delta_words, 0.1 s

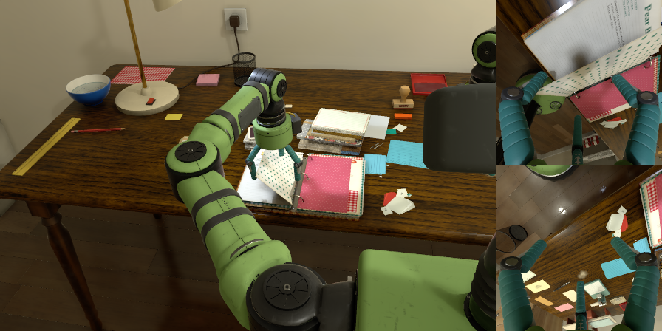R 395 554 753, 0 100 0, -98 0 21, 102. L 24 657 884, 7 100 6, 21 -7 97, 102. Camera 1490, -4 58 81, 100 7 0

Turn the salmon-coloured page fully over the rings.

R right 0 tipaway 0 open 1 L left 19 down 29 away 4 tipaway 3 ccw 1 tipright 2
